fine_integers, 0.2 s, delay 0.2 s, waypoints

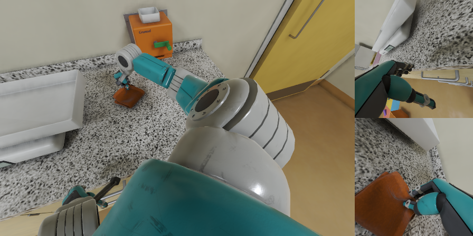R 424 -324 48, -5 0 -100, 100 -2 -5, 2, tips 10 21 83, 15 32 83, 2 33 84, -9 29 80, -18 30 72. L 255 19 41, 0 0 -100, -100 0 0, 63, tips 10 8 81, 14 -69 82, 3 -70 83, -8 -70 80, -19 -69 68. Camera 61 -65 417, 24 -49 -84, -90 -44 0
42364,-32399,4824,-22129,-21787,545,177,984,2105,8273,1533,3222,8267,205,3322,8401,-880,2890,8014,-1766,2994,7242,25487,1904,4068,22208,-22218,-52,6340,994,760,8134,1393,-6942,8211,266,-6973,8270,-828,-7025,8021,-1857,-6865,6761

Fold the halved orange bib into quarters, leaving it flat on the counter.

41638,-33096,3299,-23040,-20763,507,0,1247,4500,7290,1268,2006,7658,299,2331,7908,-864,2847,7993,-1763,2982,7253,25503,1871,4021,22208,-22219,-30,6340,994,760,8134,1393,-6942,8211,266,-6973,8270,-828,-7025,8021,-1857,-6865,6761
